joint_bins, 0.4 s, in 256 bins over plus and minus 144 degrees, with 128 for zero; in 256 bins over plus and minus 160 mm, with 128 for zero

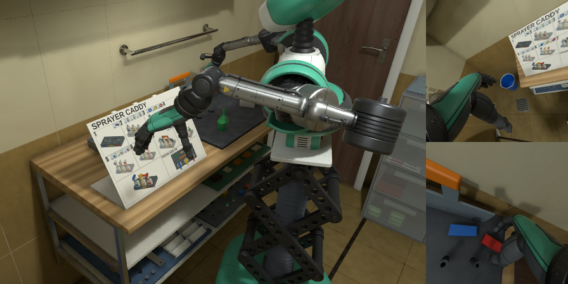R joints 90 66 -119 45 102 -42 22, 491 -672 59, -15 12 -98, 73 -65 -19, 49, tips 15 15 124, 24 79 125, 6 79 125, -10 40 66, -21 39 59. L joints 75 132 -56 132 109 -59 6, 301 438 335, -1 0 -100, -100 0 1, 96, tips 15 12 123, 21 -106 124, 4 -106 125, -12 -107 122, -28 -104 102. Torso joints 294. Base. Camera 22 1106 797, 20 -83 -52, -96 -26 4

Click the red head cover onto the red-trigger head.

123 126 130 123 132 130 125 98 128 133 128 127 122 128 128 122 128 128 128 128 128 128 128 128 128 128 128 128 128 128 255 128 128 128 128 128 128 128 128 128 128 128 128 128 128 128 128 128 128 128
